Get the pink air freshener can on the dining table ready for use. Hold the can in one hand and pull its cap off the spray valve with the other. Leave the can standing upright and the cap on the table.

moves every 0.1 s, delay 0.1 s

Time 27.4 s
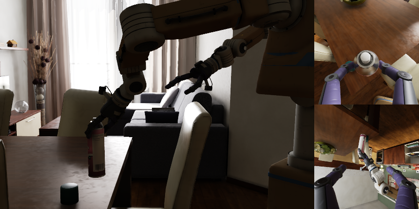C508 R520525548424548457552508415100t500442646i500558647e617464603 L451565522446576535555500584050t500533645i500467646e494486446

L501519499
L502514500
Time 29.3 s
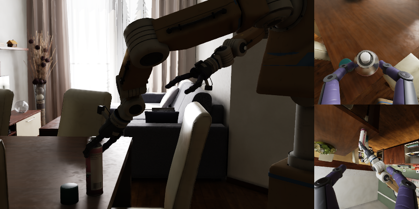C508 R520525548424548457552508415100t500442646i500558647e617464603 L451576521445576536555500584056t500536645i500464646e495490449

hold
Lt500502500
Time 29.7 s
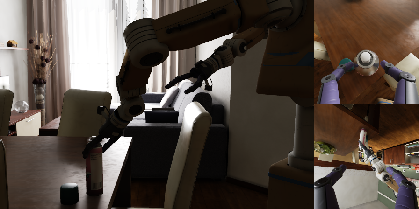C508 R520525548424548457552508415100t500442646i500558647e617464603 L451576521446576536555500584067t500542645i500459646e495490449

L502483500t500516500i500484500
L504472498
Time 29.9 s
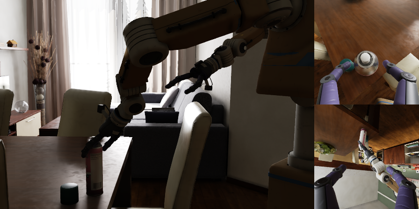C508 R520525548424548457552508415100t500442646i500558647e617464603 L451575521446576536555500583087t500552647i500449648e495490448

L508462495
L514456492t500501500
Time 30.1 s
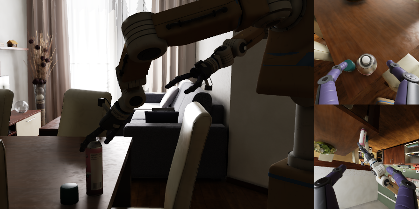C508 R520525548424548457552508415100t500442646i500558647e617464603 L452568521445576536555500583099t500558646i500443647e494487446

L518453490
L519455489
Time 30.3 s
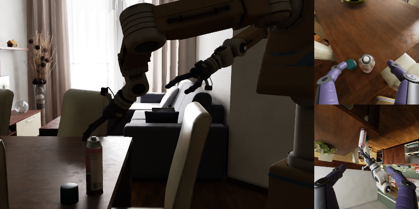C508 R520525548424548457552508415100t500442646i500558647e617464603 L455559519445576536555500583100t500559646i500442647e493483442

L517461489
L512471492
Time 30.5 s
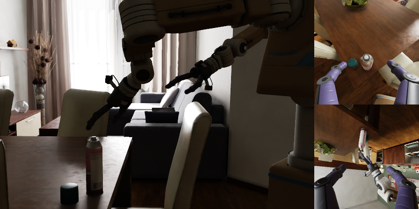C508 R520525548424548457552508415100t500442646i500558647e617464603 L459548516445575536555500583100t500559646i500442647e493477437

L508480496
L505489499
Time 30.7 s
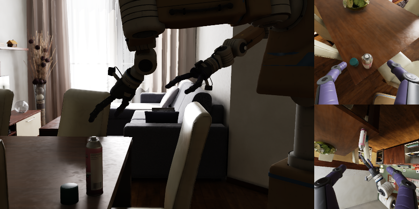C508 R520525548424548457552508415100t500442646i500558647e617464603 L461544515445575536555500583100t500559646i500442647e493475436

L502495500
hold
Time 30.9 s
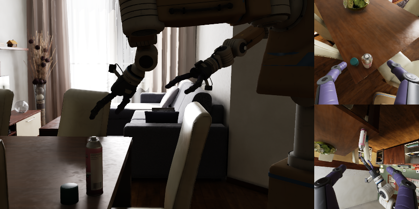C508 R520525548424548457552508415100t500442646i500558647e617464603 L461543515445576536555500583100t500559646i500442647e493474436

hold
hold
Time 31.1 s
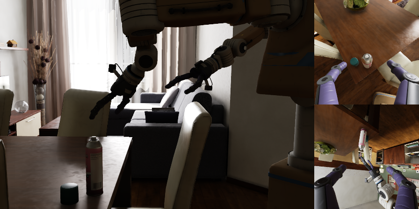C508 R520525548424548457552508415100t500442646i500558647e617464603 L461543515446576536555500584100t500559646i500442647e493474436

hold
hold
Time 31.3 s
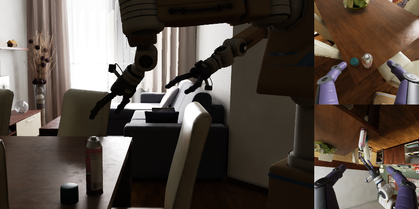C508 R520525548424548457552508415100t500442646i500558647e617464603 L461543515446576536555500584100t500559646i500442647e493474436

hold
hold
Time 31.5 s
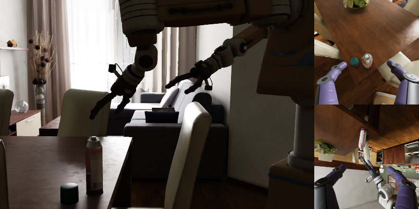C508 R520525548424548457552508415100t500442646i500558647e617464603 L461543515446576536555500584100t500559646i500442647e493474436

hold
hold
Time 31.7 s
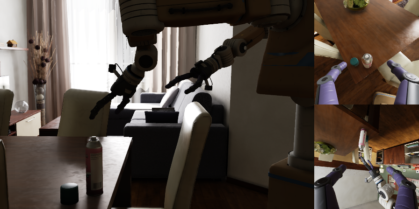C508 R520525548424548457552508415100t500442646i500558647e617464603 L461543515446576536555500584100t500559646i500442647e493474436

done
